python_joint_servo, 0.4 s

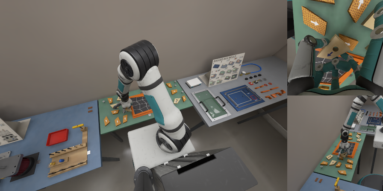R joints -26 33 124 0 22 60, 435 188 66, 0 0 -100, 83 -56 0, 40, tips 0 -37 147, 111 -36 130, 13 19 146, -13 19 146, 20 7 93. Torso joints 753. Base. Camera 10 167 867, 53 -17 -83, -30 -95 0
arm.servo_j([-0.462, 0.570, 2.172, 0.004, 0.392, 1.051])
arm.gripper.move(0.040)
arm.move_thumb(0.000, -0.037, 0.147)
arm.move_index(0.111, -0.036, 0.130)
arm.move_middle(0.013, 0.019, 0.146)
arm.move_ring(-0.013, 0.019, 0.146)
arm.move_little(0.020, 0.007, 0.093)
torso.move(0.753)
base.move(0.000, 0.000, 0.000)

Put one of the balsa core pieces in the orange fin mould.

arm.servo_j([-0.312, 0.525, 2.323, -0.003, 0.292, 0.546])
arm.gripper.move(0.025)
arm.move_thumb(0.000, -0.030, 0.145)
arm.move_index(0.111, -0.037, 0.129)
arm.move_middle(0.011, 0.013, 0.144)
arm.move_ring(-0.012, 0.016, 0.145)
